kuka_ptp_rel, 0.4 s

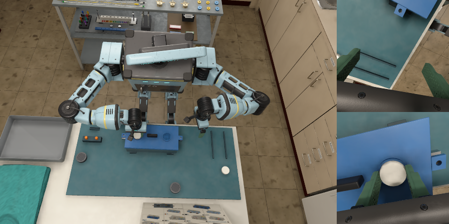R joints 111 34 -93 129 82 -88 94, 363 -106 109, 3 1 -100, 1 -100 -1, 43. L joints 113 56 -70 135 103 -104 1, 348 226 228, 0 0 -100, -98 -19 0, 110. Torso joints 421. Base. Camera 892 14 1358, -48 4 -88, -2 100 5

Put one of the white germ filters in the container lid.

R: PTP_REL {A1 -0.15, A2 -0.11, A3 0.09, A4 -0.74, A5 0.82, A6 -0.05, A7 -0.62}
R: GRIP(54.2)
L: PTP_REL {A1 0.00, A2 -0.04, A3 0.00, A4 -0.05, A5 -0.01, A6 -0.02, A7 -0.01}
